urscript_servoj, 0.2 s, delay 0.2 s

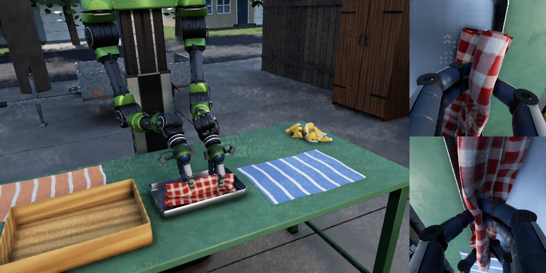R joints -17 19 85 -14 -53 -154, 685 -56 89, 24 12 -96, -97 7 -23, 0, tips 0 -6 144, 12 7 146, -12 9 146. L joints -19 22 78 -20 -49 -156, 694 55 63, 23 0 -97, 97 0 23, 0, tips 0 6 143, 12 -7 145, -12 -8 145. Torso joints 638. Base. Camera 1601 -354 673, -86 34 -39, 39 92 -5
servoj([-0.2896, 0.3397, 1.4901, -0.2372, -0.9170, -2.6912]) # right
rq_move(255) # right
set_thumb([0.000, -0.006, 0.144]) # right
set_index([0.012, 0.007, 0.146]) # right
set_middle([-0.012, 0.009, 0.146]) # right
servoj([-0.3254, 0.3769, 1.3611, -0.3454, -0.8555, -2.7173]) # left
rq_move(255) # left
set_thumb([0.000, 0.006, 0.143]) # left
set_index([0.012, -0.007, 0.145]) # left
set_middle([-0.012, -0.008, 0.145]) # left
set_torso([0.638])
set_base([0.000, 0.000, 0.0000])

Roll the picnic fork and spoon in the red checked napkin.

servoj([-0.2976, 0.3000, 1.5761, -0.1798, -1.0798, -2.7284]) # right
rq_move(254) # right
set_thumb([0.000, -0.004, 0.143]) # right
set_index([0.012, 0.006, 0.146]) # right
set_middle([-0.012, 0.006, 0.145]) # right
servoj([-0.3342, 0.3413, 1.4420, -0.2815, -1.0176, -2.7622]) # left
rq_move(254) # left
set_thumb([0.000, 0.004, 0.142]) # left
set_index([0.012, -0.005, 0.144]) # left
set_middle([-0.012, -0.005, 0.144]) # left
set_base([0.000, 0.000, 0.0001])
